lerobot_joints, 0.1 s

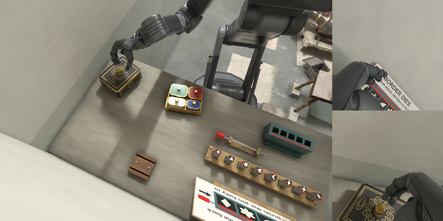R joints -3 20 33 118 -18 -104 88, 279 -575 922, 33 -17 -93, -48 -88 -1, 36, tips 15 21 125, 24 72 125, 6 72 125, -10 40 66, -21 39 60. L joints 9 26 12 104 92 -47 34, 502 244 1105, 27 -96 1, -96 -27 -4, 96, tips 15 12 123, 21 -106 124, 4 -106 125, -13 -107 122, -28 -104 102. Torso joints 368. Base. Camera 735 -352 1580, -40 -3 -91, -14 99 3
{"right_j1.pos": -2.7, "right_j2.pos": 19.8, "right_j3.pos": 32.9, "right_j4.pos": 117.8, "right_j5.pos": -18.2, "right_j6.pos": -104.4, "right_j7.pos": 88.1, "right_grip.pos": 38, "right_thumb_x.pos": 14.9, "right_thumb_y.pos": 21.3, "right_thumb_z.pos": 124.8, "right_index_x.pos": 23.6, "right_index_y.pos": 72.4, "right_index_z.pos": 124.9, "right_middle_x.pos": 6.2, "right_middle_y.pos": 72.2, "right_middle_z.pos": 125.3, "right_ring_x.pos": -10.0, "right_ring_y.pos": 40.5, "right_ring_z.pos": 65.9, "right_little_x.pos": -21.0, "right_little_y.pos": 39.3, "right_little_z.pos": 59.6, "left_j1.pos": 8.6, "left_j2.pos": 26.5, "left_j3.pos": 11.9, "left_j4.pos": 104.4, "left_j5.pos": 92.4, "left_j6.pos": -46.8, "left_j7.pos": 33.8, "left_grip.pos": 100, "left_thumb_x.pos": 15.0, "left_thumb_y.pos": 12.0, "left_thumb_z.pos": 123.1, "left_index_x.pos": 21.1, "left_index_y.pos": -105.6, "left_index_z.pos": 124.2, "left_middle_x.pos": 4.0, "left_middle_y.pos": -106.2, "left_middle_z.pos": 125.3, "left_ring_x.pos": -12.6, "left_ring_y.pos": -106.9, "left_ring_z.pos": 121.5, "left_little_x.pos": -28.1, "left_little_y.pos": -104.4, "left_little_z.pos": 102.2, "t1.pos": 368.2, "forward.pos": 0.0, "left.pos": 0.0, "turn_left.pos": 0.0}

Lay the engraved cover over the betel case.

{"right_j1.pos": -2.4, "right_j2.pos": 20.4, "right_j3.pos": 33.9, "right_j4.pos": 113.8, "right_j5.pos": -18.8, "right_j6.pos": -102.0, "right_j7.pos": 89.1, "right_grip.pos": 38, "right_thumb_x.pos": 15.1, "right_thumb_y.pos": 21.2, "right_thumb_z.pos": 124.9, "right_index_x.pos": 23.6, "right_index_y.pos": 72.5, "right_index_z.pos": 124.6, "right_middle_x.pos": 6.2, "right_middle_y.pos": 71.7, "right_middle_z.pos": 125.3, "right_ring_x.pos": -9.9, "right_ring_y.pos": 40.2, "right_ring_z.pos": 65.7, "right_little_x.pos": -21.4, "right_little_y.pos": 38.9, "right_little_z.pos": 59.3, "left_j1.pos": 8.6, "left_j2.pos": 26.5, "left_j3.pos": 11.9, "left_j4.pos": 104.3, "left_j5.pos": 92.5, "left_j6.pos": -46.8, "left_j7.pos": 33.7, "left_grip.pos": 100, "left_thumb_x.pos": 15.0, "left_thumb_y.pos": 11.9, "left_thumb_z.pos": 123.1, "left_index_x.pos": 21.1, "left_index_y.pos": -105.6, "left_index_z.pos": 124.2, "left_middle_x.pos": 4.0, "left_middle_y.pos": -106.2, "left_middle_z.pos": 125.3, "left_ring_x.pos": -12.6, "left_ring_y.pos": -106.9, "left_ring_z.pos": 121.5, "left_little_x.pos": -28.1, "left_little_y.pos": -104.4, "left_little_z.pos": 102.2, "t1.pos": 368.3, "forward.pos": 0.0, "left.pos": 0.0, "turn_left.pos": 0.0}
